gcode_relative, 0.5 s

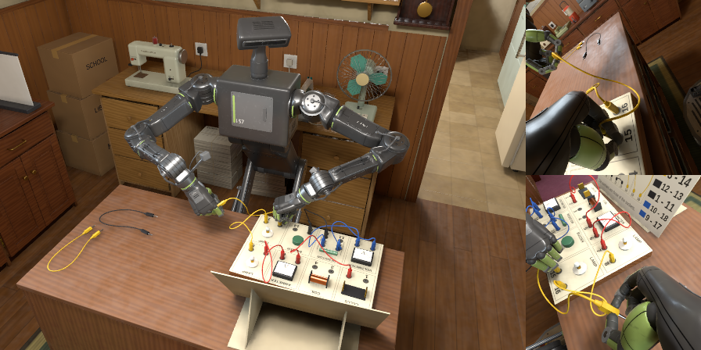R 431 11 909, -62 24 -75, 67 66 -35, 1, tips 18 34 106, 19 56 108, 6 45 63, -10 43 56, -22 41 51. L 343 205 832, 1 -8 -100, -23 97 -8, 0, tips 9 -40 121, 19 -43 119, 7 -43 68, -10 -41 61, -21 -40 55. Base. Camera 1437 487 1827, -78 -25 -58, -32 95 1

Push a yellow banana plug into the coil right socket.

T1 G91 G1 X1.5 Y-0.5 Z-0.7 A0.0 B0.0 C0.0 S0.0
T2 G91 G1 X1.4 Y-0.5 Z-0.5 A0.0 B0.0 C0.0 S18.1
T2 M100 (thumb) 0.6 1.5 0.4
T2 M100 (index) -2.6 -7.2 0.2
T2 M100 (middle) 0.6 1.0 4.9
T2 M100 (ring) 0.1 0.5 3.4
T2 M100 (little) -0.3 -0.1 0.4
M100 (base) 0.2 -0.3 -0.1
